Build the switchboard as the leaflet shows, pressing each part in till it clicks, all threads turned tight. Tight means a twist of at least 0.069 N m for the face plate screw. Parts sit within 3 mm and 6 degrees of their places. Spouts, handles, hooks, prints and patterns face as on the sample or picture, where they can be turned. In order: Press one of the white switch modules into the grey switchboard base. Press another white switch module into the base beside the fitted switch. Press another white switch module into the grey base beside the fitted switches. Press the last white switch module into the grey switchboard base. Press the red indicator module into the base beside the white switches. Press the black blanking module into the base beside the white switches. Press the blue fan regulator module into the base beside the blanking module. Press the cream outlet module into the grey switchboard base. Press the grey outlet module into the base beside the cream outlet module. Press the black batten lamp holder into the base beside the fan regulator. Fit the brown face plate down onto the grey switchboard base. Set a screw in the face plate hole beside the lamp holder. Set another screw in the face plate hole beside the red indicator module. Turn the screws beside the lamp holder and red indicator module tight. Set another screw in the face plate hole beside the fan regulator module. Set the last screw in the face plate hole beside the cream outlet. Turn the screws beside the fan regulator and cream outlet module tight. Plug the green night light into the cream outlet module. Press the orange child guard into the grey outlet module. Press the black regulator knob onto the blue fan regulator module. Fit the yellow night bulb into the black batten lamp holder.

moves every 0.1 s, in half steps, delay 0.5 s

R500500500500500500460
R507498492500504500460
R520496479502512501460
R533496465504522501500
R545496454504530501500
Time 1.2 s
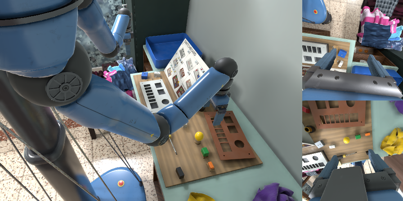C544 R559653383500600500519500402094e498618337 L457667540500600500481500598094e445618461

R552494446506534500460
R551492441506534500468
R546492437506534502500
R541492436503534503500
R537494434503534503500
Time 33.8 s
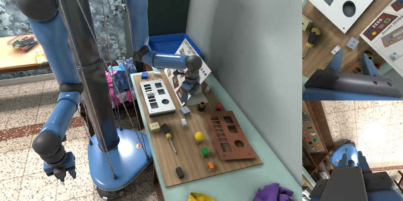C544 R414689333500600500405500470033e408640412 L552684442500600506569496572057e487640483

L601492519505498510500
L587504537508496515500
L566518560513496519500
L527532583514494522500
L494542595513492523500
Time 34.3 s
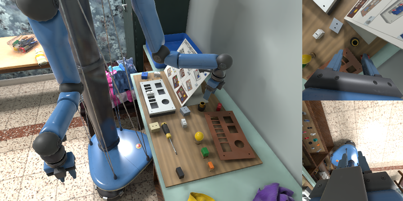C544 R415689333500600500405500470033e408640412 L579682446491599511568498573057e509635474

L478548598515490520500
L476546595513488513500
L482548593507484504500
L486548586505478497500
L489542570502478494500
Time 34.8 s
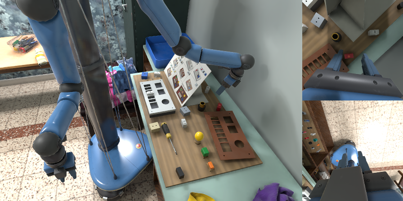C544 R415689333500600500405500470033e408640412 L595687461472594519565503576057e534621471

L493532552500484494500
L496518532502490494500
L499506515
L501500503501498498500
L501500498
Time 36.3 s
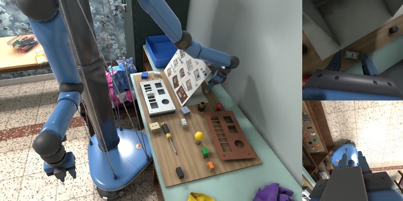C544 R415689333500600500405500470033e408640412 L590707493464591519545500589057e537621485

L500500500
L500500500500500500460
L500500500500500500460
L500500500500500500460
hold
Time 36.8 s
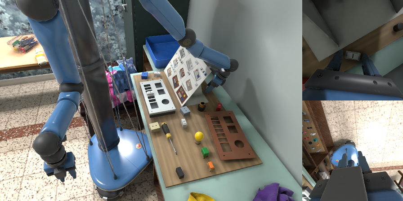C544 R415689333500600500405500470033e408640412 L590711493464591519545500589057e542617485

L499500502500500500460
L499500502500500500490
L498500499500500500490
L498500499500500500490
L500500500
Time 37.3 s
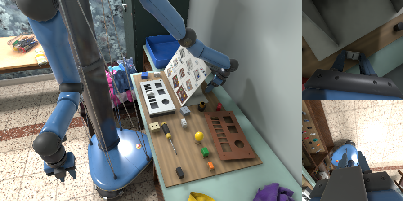C544 R415689333500600500405500470033e408640412 L590711493464591519545500589042e542617485

hold
hold
hold
hold
L502490488497504501500
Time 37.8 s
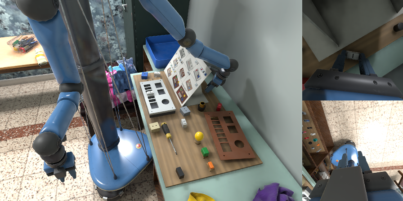C544 R415689333500600500405500470033e408640412 L590711493464591519545500589041e542617485

L503478472497510501500
L507468448497516501500
L512462426495522503500
L512456413494526504500
L512454407494526504500
L511456405494528504500
L505460405494528504500
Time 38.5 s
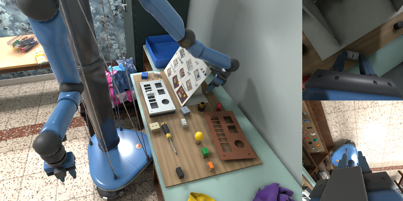C544 R415689333500600500405500470033e408640412 L590708488464591519550501587041e539619482

L480472409497522503500
L454484417501518503500
L427496433502518501500
L413502452499518497500
L403504469495522496500
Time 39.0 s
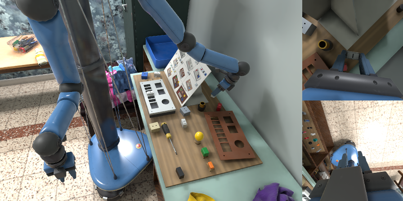C544 R415689333500600500405500470033e408640412 L593697466467591523568506573041e540617472

L399502481491528495500
L396500488489532494500
L398500491490532492500
L398500491492532493500
L398500489494532494500
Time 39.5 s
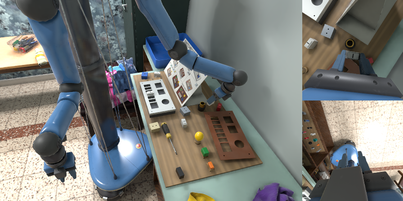C544 R415689333500600500405500470033e408640412 L576694444473592529583507556041e520629466

L400498490494532494500
L406498492494532494500
L424500494496526494500
L445500494497518497500
L466500495499510497500
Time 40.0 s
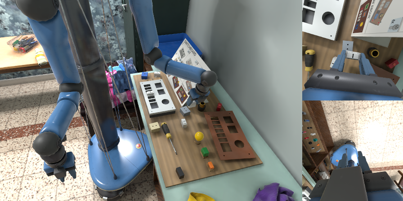C544 R415689333500600500405500470033e408640412 L551694441487595527595504531041e496638475

L482502496500506500500
hold
hold
hold
hold
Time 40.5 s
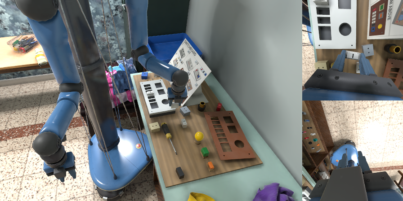C544 R414689333500600500405500470033e408640412 L528693439500597525600499505041e480640488

B500500502
B499499509
B498498519
B498497528
B497496537
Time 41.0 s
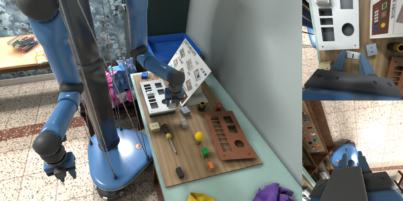C544 R415689333500600500405500470033e408640412 L525693438500597525600499502041e480640490

B496495546
B496494553
B496493560
B495493566
B494493571
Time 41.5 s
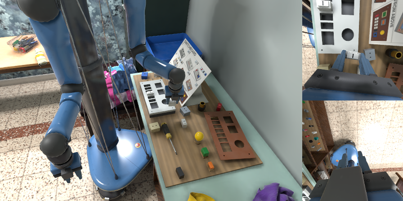C544 R424689332500600500407500462033e411640410 L526693446498597525599499510041e476640493

B494492574
B494491577
B494491579
B494491578
B495492577
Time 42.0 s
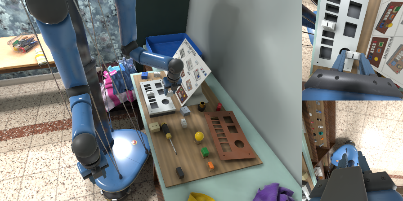C544 R447689332500600500418500443033e417640406 L523693466493597524595499531041e466640500

B495492575
B495492572
B494493567
B495494561
B496494555
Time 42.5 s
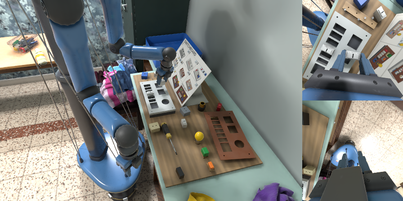C544 R482689343500600500441500420033e431640403 L510693493486597520580499560041e443640508

B496494548
B497496539
B498497530
B499498521
B499499511
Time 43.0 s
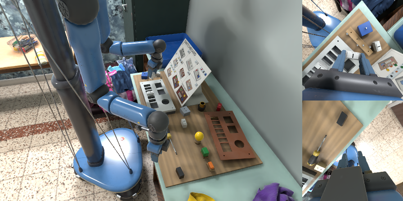C544 R504689357500600500461500408033e439640404 L496693510481597516564499577041e429640509

hold
hold
hold
hold
L502492488502508501500
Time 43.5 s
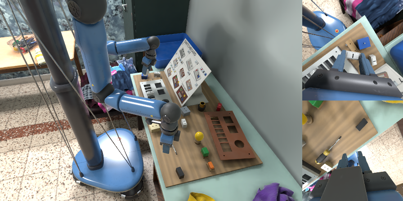C544 R514689366500600500472500404033e444640405 L487693517479597514554499584041e420640507

L504484476502516501500
L506486462502524501500
L507492454504530501500
L508494450506532502500
L508496450505532504500
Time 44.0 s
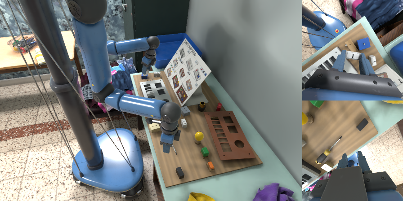C544 R514689366500600500472500404033e445640405 L487693517479597515554499584041e419640507

L508498450505532504500
L508500450505530504500
L508500450505530504500
L508502450504532506500
L510504451506532506500
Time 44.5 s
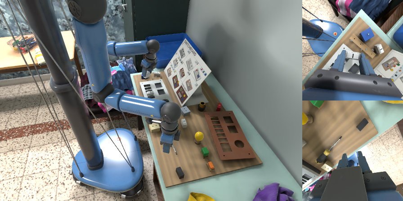C544 R514689366500600500472500404033e445640405 L489690505483596524574496567041e421640508

L508508452506530506500
L508514458504526506500
L505520466504520506500
L503518480501512503500
L500510494
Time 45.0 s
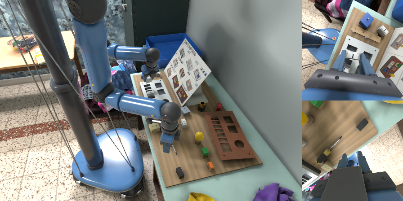C544 R514689366500600500472500404033e445640405 L492691491488593534591497541041e426640506

L500504500
hold
hold
hold
L499518502
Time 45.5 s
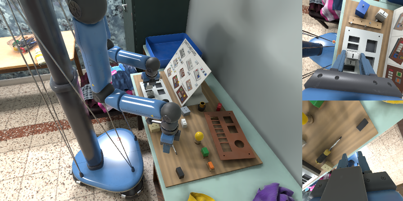C544 R514689366500600500472500404033e445640405 L493695482491591540597500523041e431640502

L499534502497500501500
L499532502
L500522500498500499500
L500518500
L500516500
L499518502
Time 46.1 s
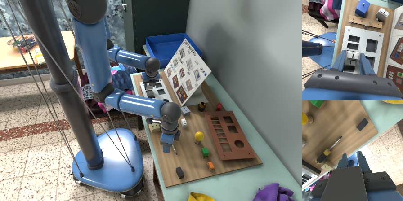C544 R514689366500600500472500404033e445640405 L493697482491592539597500523041e431640502

L499518502
L499520504
L498520506
L498522506
hold
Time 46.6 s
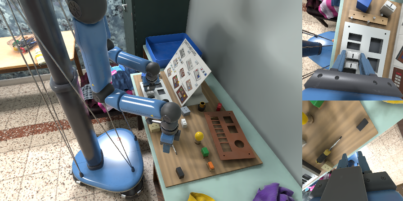C544 R514689366500600500472500404033e445640405 L493703482490592538597501523041e431639502

hold
L499514504
L499506504
L499500502
L499496502
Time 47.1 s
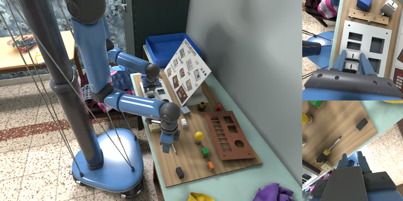C544 R513689366500600500472500404033e445640405 L493705482491592539597500523041e432639501

L500494500
hold
hold
hold
L498480499
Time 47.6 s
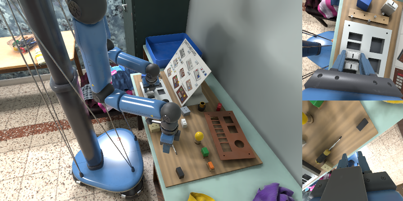C544 R514689366500600500472500404033e445640405 L493705482491592538597500523041e431640502

L498466499
L498474499
L500490500
L500502500
L500510500
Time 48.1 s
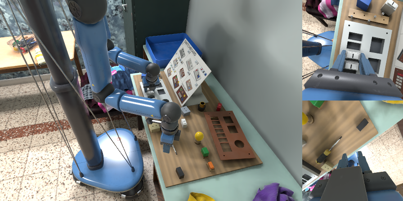C544 R514689366500600500472500404033e445640405 L493704482491592538597501523041e431640502

L501516498501500498500
L501516498
L502516501
L501520503
L501524504
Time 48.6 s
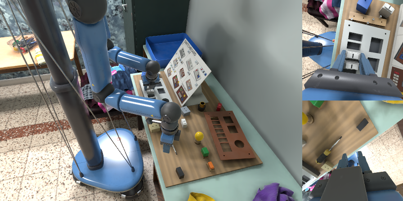C544 R514689366500600500472500404033e445640405 L493701483490592538597501523041e431640502

L501522504
L501524504
hold
hold
L501512503
